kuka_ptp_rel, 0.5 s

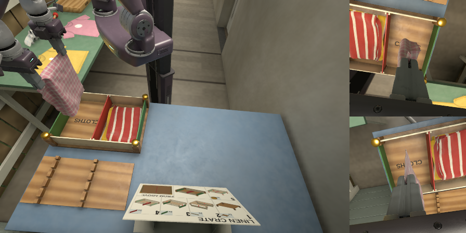R joints -39 21 4 111 0 45 -11, 351 35 1204, -1 0 -100, -76 65 0, 2. L joints 0 19 18 93 0 50 -130, 470 183 1203, 0 1 -100, 76 -64 0, 2. Torso joints 895. Base. Camera 344 780 1644, -37 -42 -83, -81 59 6

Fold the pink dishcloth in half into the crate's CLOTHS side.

R: PTP_REL {A1 0.96, A2 0.25, A3 0.03, A4 -0.19, A5 0.35, A6 -0.05, A7 -1.20}
R: GRIP(0.3)
L: PTP_REL {A1 -0.59, A2 0.95, A3 -0.26, A4 -1.03, A5 -0.23, A6 0.53, A7 0.73}
L: GRIP(0.0)
SET_base({forward -0.3, left -0.7, turn_left -0.11})
